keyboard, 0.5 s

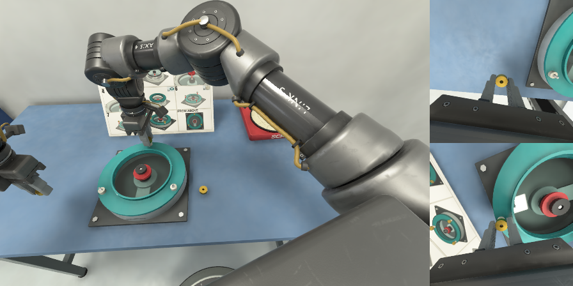R -225 445 417, 0 100 0, -4 0 -100, 24. L -446 424 220, 0 100 0, 100 0 -6, 24. Base. Camera 528, 0 74 67, 100 0 0

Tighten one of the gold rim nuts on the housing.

R> d1 e60 x23 L> x24
